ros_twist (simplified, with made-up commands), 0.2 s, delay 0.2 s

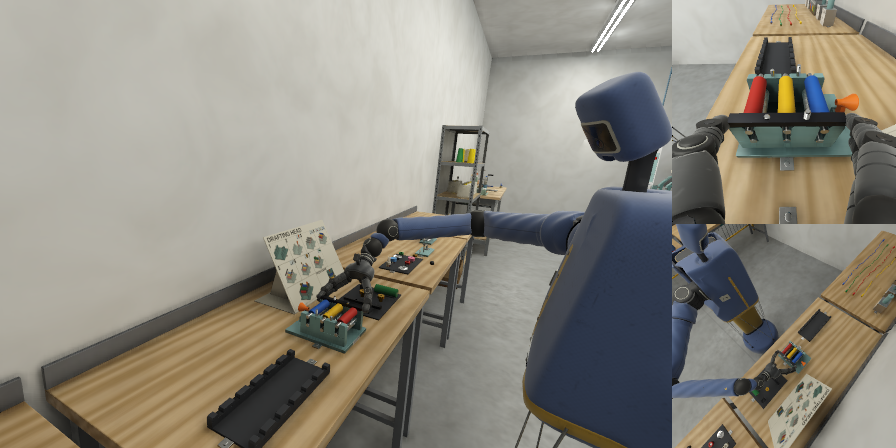R 735 8 946, -13 84 -53, 99 11 -7, 152, tips 0 -84 179, 15 89 178, -15 101 174. Base. Camera 124 909 1455, 58 -79 -21, -80 -60 5

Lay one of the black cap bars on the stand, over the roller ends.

twist: {linear: {x: 0.004, y: 0.000, z: 0.007}, angular: {x: 0.00, y: 0.00, z: 0.00}}
gripper: {position: 0.152}
thumb: {thumb_x: 0.000, thumb_y: 0.000, thumb_z: 0.000}
index: {index_x: 0.000, index_y: 0.000, index_z: 0.000}
middle: {middle_x: 0.000, middle_y: 0.000, middle_z: 0.000}
cmd_vel: {linear: {x: 0.000, y: 0.000}, angular: {z: 0.00}}
